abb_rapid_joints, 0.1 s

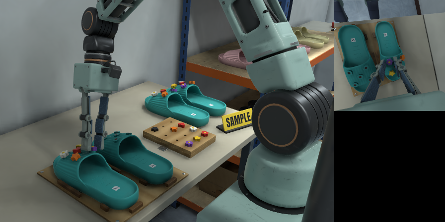R joints 7 31 9 103 15 60 -12, 460 83 91, -22 31 -93, -2 95 32, 28. Torso joints 308. Base. Camera -152 570 535, 57 -71 -42, -77 -64 5
MoveAbsJ [7.3,31.4,8.9,102.6,15.5,60.4,-12.0], vmax, fine, tool0;
g_MoveTo 28.0;
Set_torso [307.9];
Set_base [0.0,0.0,0.0];

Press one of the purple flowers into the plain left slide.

MoveAbsJ [7.3,31.4,9.0,102.5,15.5,60.5,-12.0], vmax, fine, tool0;
g_MoveTo 35.5;
Set_base [0.1,0.1,0.0];
